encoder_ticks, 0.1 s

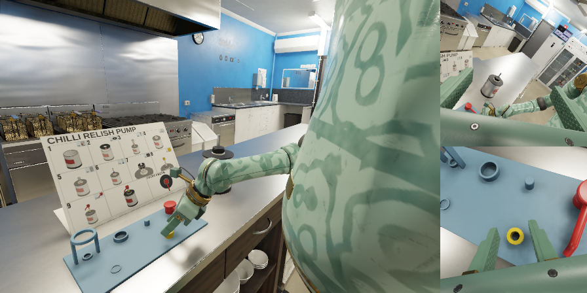R joints 4 20 -34 92 16 -57 -136, 433 -156 43, 60 13 -79, 21 -98 0, 42. L joints 57 43 -35 89 -67 82 -62, 478 140 556, -2 -100 -7, -94 -1 35, 110. Torso joints 583. Base. Camera 165 282 422, 27 -92 -28, -96 -29 3
2093,2270,1655,3091,2230,1402,497,42,2699,2543,1644,3058,1288,2977,1339,110,583,0,0,2048

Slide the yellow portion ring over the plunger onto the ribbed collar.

2100,2264,1647,3056,2214,1435,495,42,2699,2543,1645,3059,1288,2977,1339,110,583,0,0,2048
